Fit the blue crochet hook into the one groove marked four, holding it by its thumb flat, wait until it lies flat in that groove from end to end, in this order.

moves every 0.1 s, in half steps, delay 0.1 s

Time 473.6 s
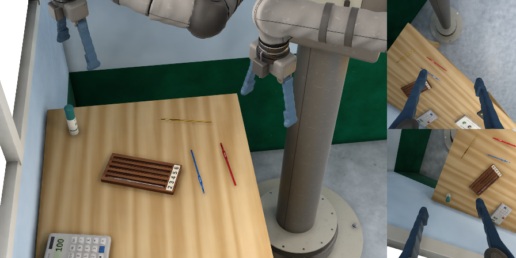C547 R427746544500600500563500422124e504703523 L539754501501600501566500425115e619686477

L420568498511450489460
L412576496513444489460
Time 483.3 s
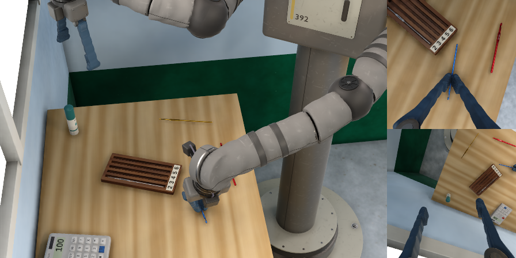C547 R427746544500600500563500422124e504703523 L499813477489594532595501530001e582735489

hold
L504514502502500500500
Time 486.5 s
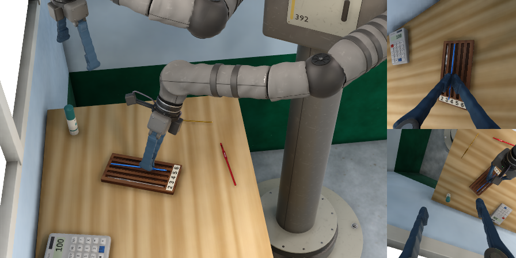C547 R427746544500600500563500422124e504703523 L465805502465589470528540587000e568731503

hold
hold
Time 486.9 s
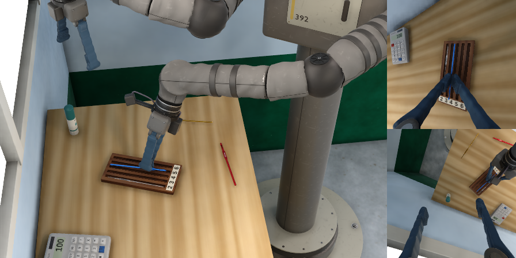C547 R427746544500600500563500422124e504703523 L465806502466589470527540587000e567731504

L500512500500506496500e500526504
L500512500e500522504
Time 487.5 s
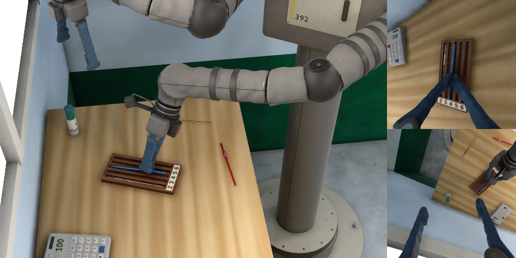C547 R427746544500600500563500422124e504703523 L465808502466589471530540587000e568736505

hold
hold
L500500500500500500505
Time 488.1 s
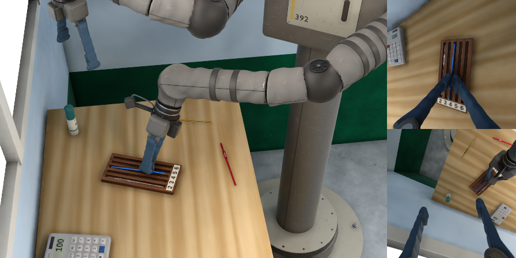C547 R427746544500600500563500422124e504703523 L465809503466589470530540586006e568736505

L508462497508502497500
L520434497519504491497
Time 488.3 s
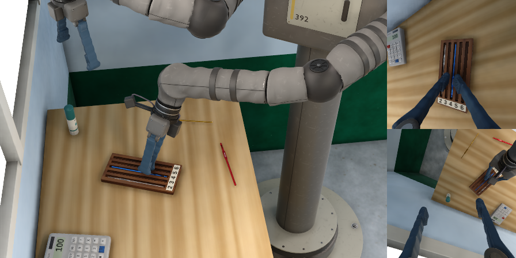C547 R427746544500600500563500422124e504703523 L465808503466589470530540586011e568736505

L535412491531506486539
L551404488539508483500
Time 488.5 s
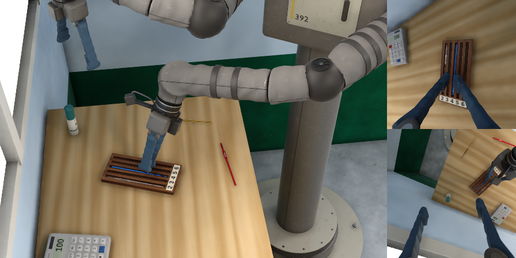C547 R427746544500600500563500422124e504703523 L466804502467591473531537587011e568733503

L561412486539510483500
L563426485535510483500
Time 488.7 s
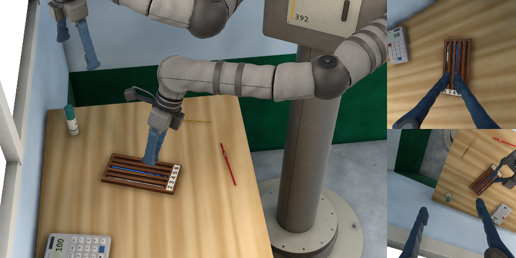C547 R427746544500600500563500422124e504703523 L469796501471594483534527590006e571729499

L551448488527508488500
L532470494
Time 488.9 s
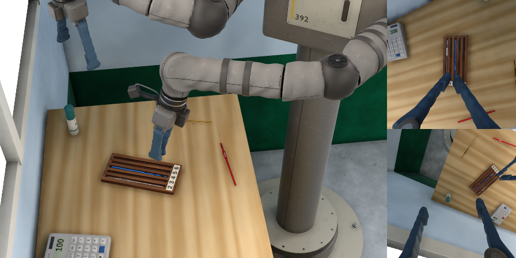C547 R427746544500600500563500422124e504703523 L474790500475596493538517591015e574725496

L516488497510502495500
hold
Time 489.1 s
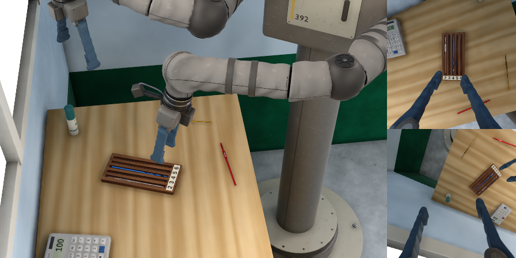C547 R427746544500600500563500422124e504703523 L478787499477597499540510591050e576723493

hold
hold
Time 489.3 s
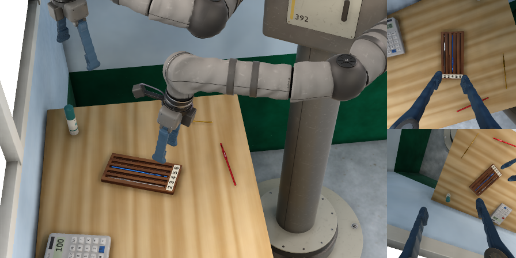C547 R427746544500600500563500422124e504703523 L478786499478598501540508591050e576723493

hold
hold
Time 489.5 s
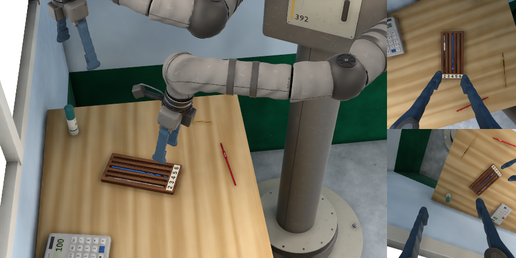C547 R427746544500600500563500422124e504703523 L479786499478598501540508591050e576723493

hold
hold
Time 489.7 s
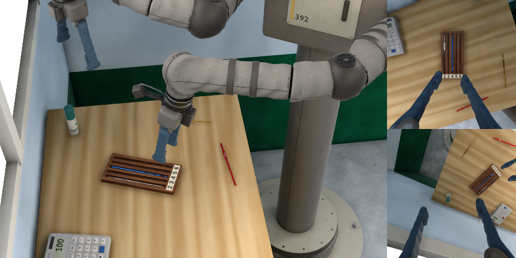C547 R427746544500600500563500422124e504703523 L479786499478598501540508591050e576723493

hold
hold
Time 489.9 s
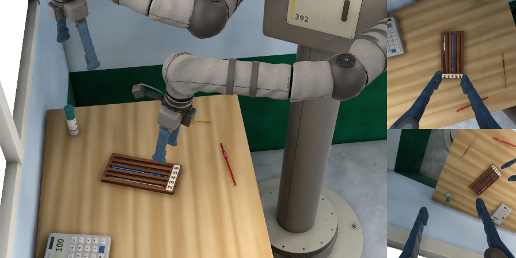C547 R427746544500600500563500422124e504703523 L479786499478598501540508591050e576723493

hold
hold
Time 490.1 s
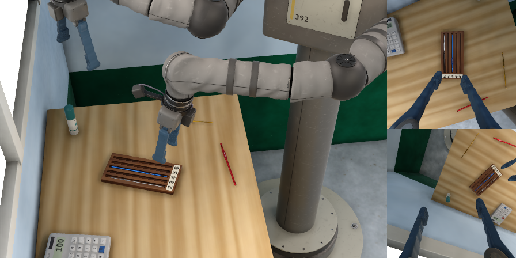C547 R427746544500600500563500422124e504703523 L479786499478598501540508591050e576723493

hold
hold
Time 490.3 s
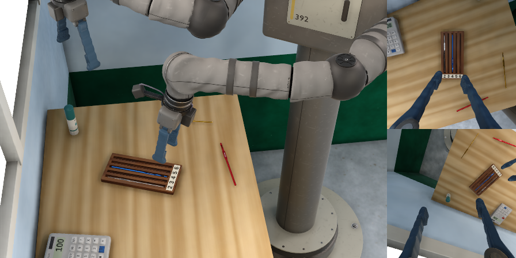C547 R427746544500600500563500422124e504703523 L479786499478598501540508591050e576723493

hold
hold
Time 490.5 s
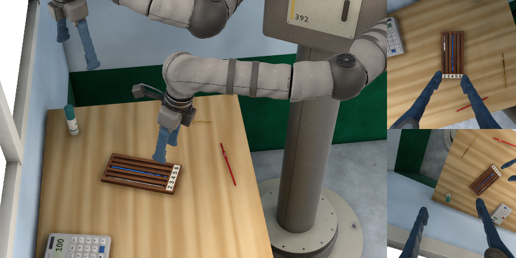C547 R427746544500600500563500422124e504703523 L479786499478598501540508591050e576723493

hold
hold
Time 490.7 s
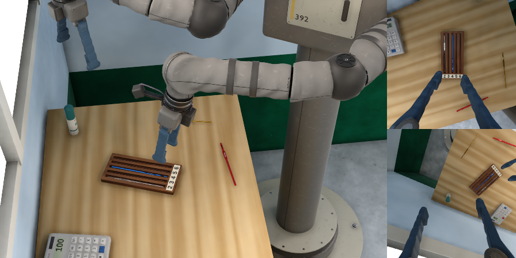C547 R427746544500600500563500422124e504703523 L479786499478598501540508591050e576723493

hold
hold
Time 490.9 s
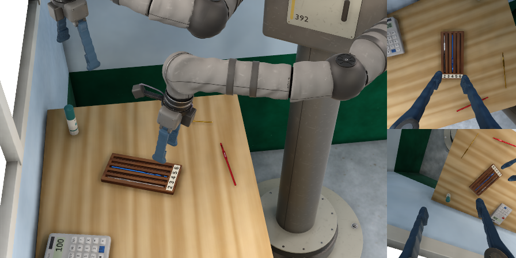C547 R427746544500600500563500422124e504703523 L479786499478598501540508591050e576723493

hold
hold
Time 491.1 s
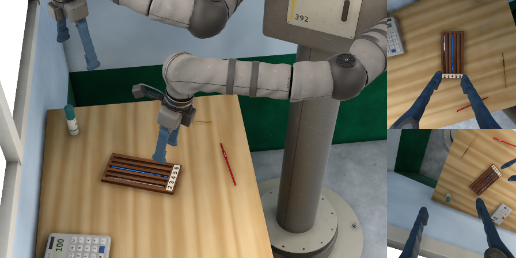C547 R427746544500600500563500422124e504703523 L479786499478598501540508591050e576723493

hold
hold
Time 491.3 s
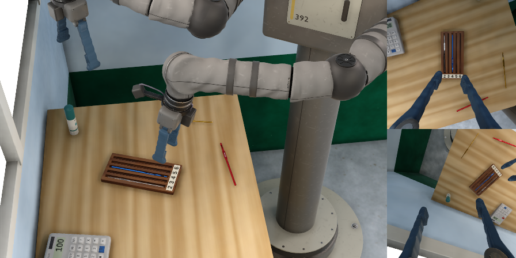C547 R427746544500600500563500422124e504703523 L479786499478598501540508591050e576723493

hold
hold
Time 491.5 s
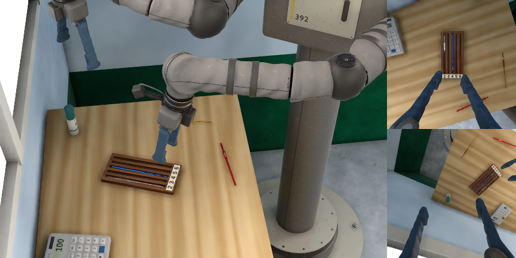C547 R427746544500600500563500422124e504703523 L479786499478598501540508591050e576723493

hold
hold
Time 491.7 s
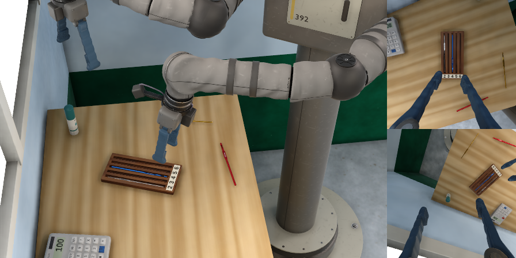C547 R427746544500600500563500422124e504703523 L479786499478598501540508591050e576723493

hold
hold
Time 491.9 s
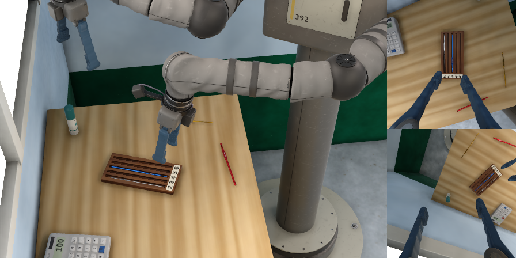C547 R427746544500600500563500422124e504703523 L479786499478598501540508591050e576723493

done
